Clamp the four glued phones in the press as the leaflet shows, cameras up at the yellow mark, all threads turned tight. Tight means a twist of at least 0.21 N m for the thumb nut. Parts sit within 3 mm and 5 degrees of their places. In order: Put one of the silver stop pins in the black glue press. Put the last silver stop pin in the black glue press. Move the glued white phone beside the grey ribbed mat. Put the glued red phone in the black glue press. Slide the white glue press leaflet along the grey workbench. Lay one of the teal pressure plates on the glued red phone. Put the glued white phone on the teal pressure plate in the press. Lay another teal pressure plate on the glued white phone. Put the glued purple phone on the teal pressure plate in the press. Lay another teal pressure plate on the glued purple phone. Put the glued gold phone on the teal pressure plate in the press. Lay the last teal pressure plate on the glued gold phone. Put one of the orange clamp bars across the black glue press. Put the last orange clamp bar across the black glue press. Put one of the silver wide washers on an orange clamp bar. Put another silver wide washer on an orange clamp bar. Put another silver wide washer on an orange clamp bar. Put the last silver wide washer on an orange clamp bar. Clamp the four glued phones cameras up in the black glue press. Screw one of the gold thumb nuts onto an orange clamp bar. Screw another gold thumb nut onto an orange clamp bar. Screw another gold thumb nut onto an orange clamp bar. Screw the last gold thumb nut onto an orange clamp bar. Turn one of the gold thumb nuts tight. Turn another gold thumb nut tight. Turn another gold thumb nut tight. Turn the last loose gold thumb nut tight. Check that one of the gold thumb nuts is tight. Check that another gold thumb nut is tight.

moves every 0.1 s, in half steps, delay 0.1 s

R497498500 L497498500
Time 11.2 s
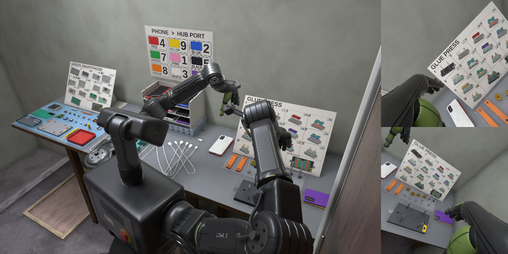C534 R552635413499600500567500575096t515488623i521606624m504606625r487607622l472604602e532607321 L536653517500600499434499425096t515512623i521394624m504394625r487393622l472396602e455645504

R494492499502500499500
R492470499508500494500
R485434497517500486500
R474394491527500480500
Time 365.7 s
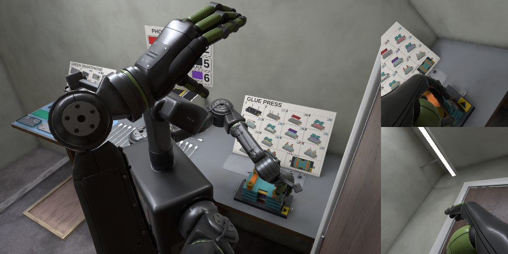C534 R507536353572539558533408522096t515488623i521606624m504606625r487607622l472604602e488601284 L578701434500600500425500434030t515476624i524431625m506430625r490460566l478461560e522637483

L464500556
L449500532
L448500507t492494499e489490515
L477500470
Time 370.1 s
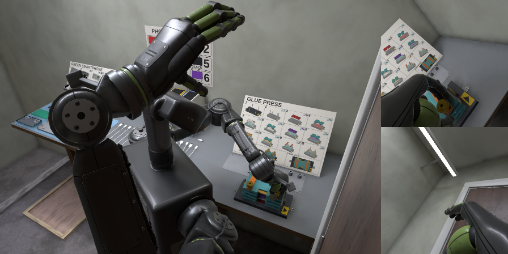C534 R507536354572540557533408522096t515488623i521606624m504606625r487607622l472604602e488601284 L576702431500600500425500434032t515476624i524430625m506429626r490460566l478461560e523638482

L516498541e485492526
L486498558i500499500
L467498548
L472502513
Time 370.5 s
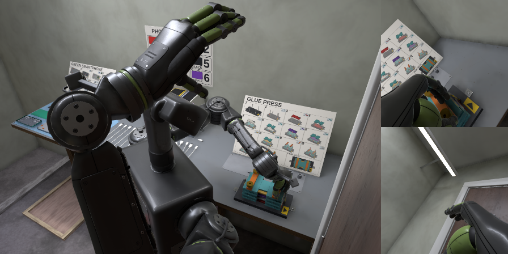C534 R507536354572539557533408522096t515488623i521606624m504606625r487607622l472604602e487601285 L575701439500600500424500435036t521482625i524430625m506431625r490460566l478461560e519637489

L487502485t492494499
L497502481t495494499
L501500492t499498500
Lt501500500
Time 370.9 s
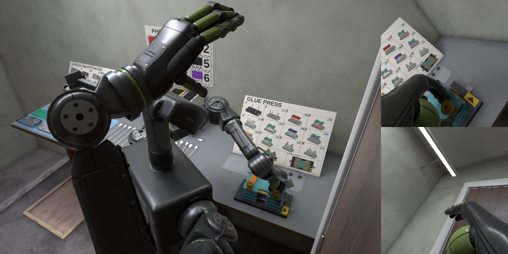C534 R507536354572539558533408522096t515488623i521606624m504606625r487607622l472604602e488602284 L573702437500600500425500434030t513475624i524430625m506431625r490460566l478461560e520638487

hold
L497498505
L489496512
L481494518
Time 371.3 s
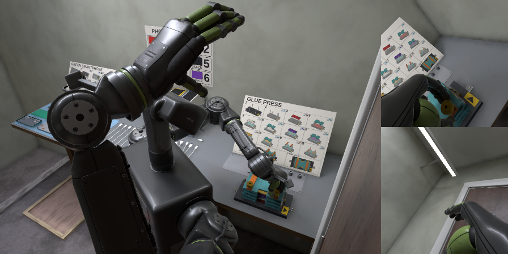C534 R507536354572539557533408522096t515488623i521606624m504606625r487607622l472604602e487601284 L572702437500600500425500434031t514476624i524430625m506431625r490460566l478461560e519638488

L474496516
L477498504
L497500474
L520500452e530498454
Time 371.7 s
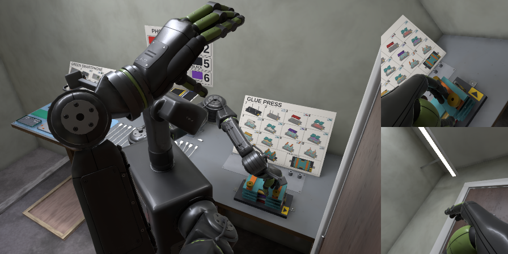C534 R507536354572539557533408522096t515488623i521606624m504606625r487607622l472604602e488602284 L569701438501600501425501434032t514476624i523427626m506431625r490460566l478461560e519638489

L542500447i500504500
L547500463i500509499
L540500498i500504499
L518498540i500500499
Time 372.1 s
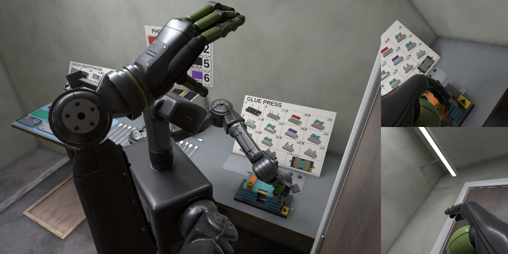C534 R507536353572539557533408522096t515488623i521606624m504606625r487607622l472604602e488601284 L577701432500600500425500434030t515476624i524432625m506430625r490460566l478461560e523638482

L486498558i500499500
L460498552
L445500528e479492531
L450502503e494492508
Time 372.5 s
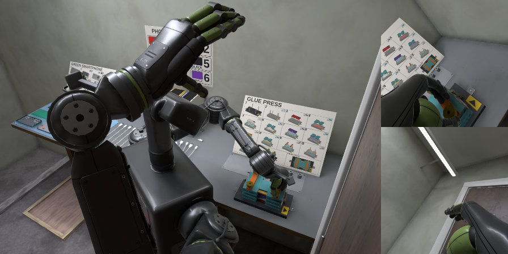C534 R507536354572539557533408522096t515488623i521606624m504606625r487607622l472604602e487601284 L571701440500600500425500434033t517478625i524430625m506431625r490460566l478461560e518637491

L483500464t497498500
L517500449
L542498447t500499500
L549498462t501500500i501508499
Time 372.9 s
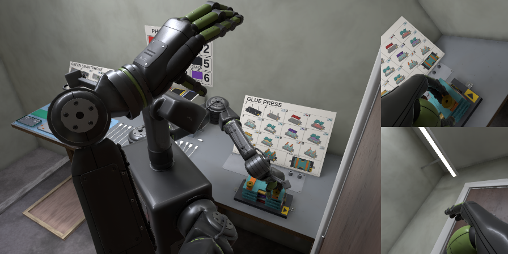C534 R507536355572540557533408522096t515488623i521606624m504606625r487607622l472604602e488601284 L572702434500600501426501433034t514476624i524427626m505426626r490460566l478461560e522638484

L540498495
L518500537i500501500
L488500557i500499500e475492542
L467500548
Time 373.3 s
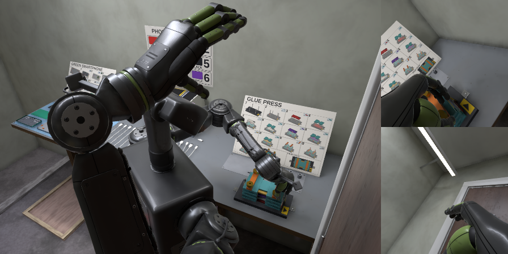C534 R507536353572539558533408522096t515488623i521606624m504606625r487607622l472604602e487601284 L577702437500600500424500434032t519478625i524431625m506431625r490460566l478461560e521638486

L472500513t496498500
L486502486t491494499
L496500480t495495499
Lt499498499
